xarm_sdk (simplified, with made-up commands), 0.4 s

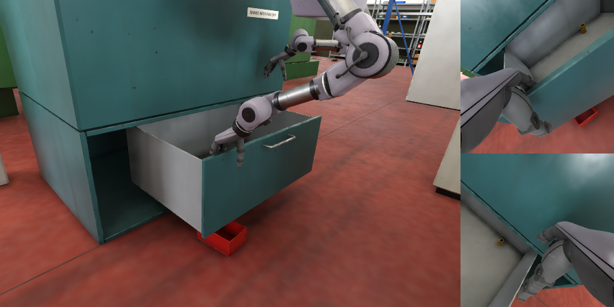R 342 -368 630, 0 0 -100, 100 0 0, 96, tips 15 -12 123, 26 105 124, 5 106 125, -16 106 122, -40 102 103. L 153 293 443, -2 0 -100, -99 14 2, 67, tips 15 -7 125, 24 -89 125, 5 -89 125, -15 -89 122, -37 -89 109. Base. Camera -327 1006 858, 51 -75 -41, -81 -58 5
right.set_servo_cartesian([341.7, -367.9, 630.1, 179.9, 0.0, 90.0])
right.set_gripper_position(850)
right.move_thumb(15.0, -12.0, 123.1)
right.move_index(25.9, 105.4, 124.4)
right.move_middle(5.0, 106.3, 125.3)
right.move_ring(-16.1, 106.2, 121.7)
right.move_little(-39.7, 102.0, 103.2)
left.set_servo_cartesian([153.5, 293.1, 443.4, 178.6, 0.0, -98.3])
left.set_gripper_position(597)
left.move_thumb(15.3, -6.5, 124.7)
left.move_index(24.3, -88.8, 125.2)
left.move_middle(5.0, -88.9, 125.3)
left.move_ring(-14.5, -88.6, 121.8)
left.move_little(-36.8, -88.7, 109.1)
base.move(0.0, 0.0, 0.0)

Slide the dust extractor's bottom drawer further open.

right.set_servo_cartesian([337.3, -367.4, 629.1, 180.0, 0.0, 90.0])
left.set_servo_cartesian([114.4, 297.6, 440.9, 177.8, -0.2, -97.8])
left.set_gripper_position(441)
left.move_thumb(15.3, -6.9, 124.5)
left.move_index(23.5, -80.2, 125.2)
left.move_middle(5.0, -79.9, 124.3)
left.move_ring(-13.6, -82.0, 121.6)
left.move_little(-34.5, -79.1, 110.1)
